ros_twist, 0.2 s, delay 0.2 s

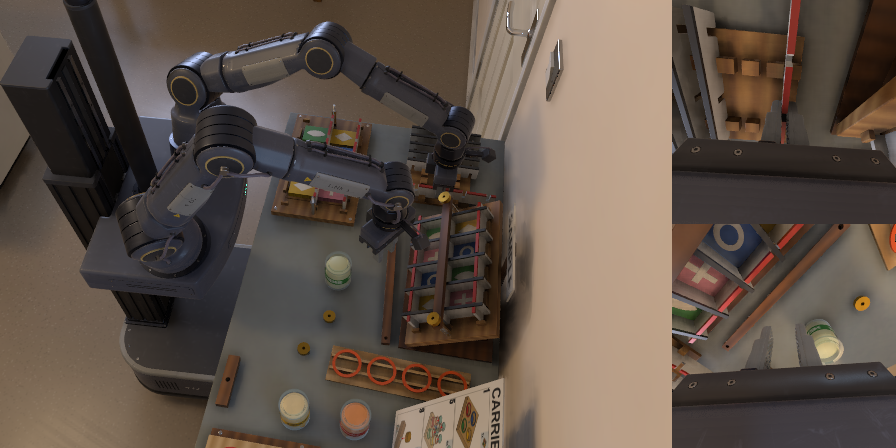R 522 -150 131, 0 0 -100, -64 -76 0, 26. L 647 87 42, 0 1 -100, -6 -100 -1, 5. Base. Camera 482 -830 1245, -5 55 -83, 99 11 1

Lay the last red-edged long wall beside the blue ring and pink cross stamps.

right_twist: {linear: {x: 0.000, y: 0.000, z: 0.000}, angular: {x: 0.00, y: 0.00, z: 0.00}}
right_gripper: {position: 0.026}
left_twist: {linear: {x: -0.112, y: 0.020, z: 0.161}, angular: {x: 0.00, y: 0.00, z: -0.65}}
left_gripper: {position: 0.000}
cmd_vel: {linear: {x: 0.000, y: 0.000}, angular: {z: 0.00}}
